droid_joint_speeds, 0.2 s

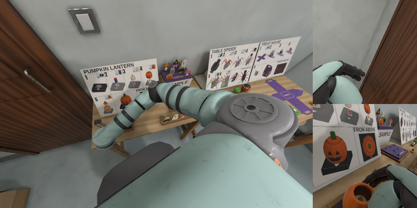R joints 67 9 -94 91 154 155 -50, 384 -21 52, 50 3 -86, 7 -100 0, 57, tips 13 3 104, 18 72 105, 3 73 105. L joints 47 141 7 139 -119 95 -46, 333 322 615, 92 -8 -39, -9 -100 0, 81, tips 13 10 103, 18 -89 104, 3 -89 105. Torso joints 315. Base. Head -32 54. Camera 82 -37 631, 45 -31 -84, -53 -85 3

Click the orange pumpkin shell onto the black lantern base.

[0.05, -0.02, -0.06, -0.01, 0.01, 0.03, -0.04, 0.11, -0.002, -0.046, -0.005, 0.000, 0.048, 0.000, 0.002, 0.047, 0.000, 0.01, 0.00, 0.00, 0.00, 0.01, 0.00, 0.00, 0.00, 0.000, 0.000, 0.000, 0.000, 0.000, 0.000, 0.000, 0.000, 0.000, 0.000, 0.000, 0.000, 0.00, 0.00, 0.00]
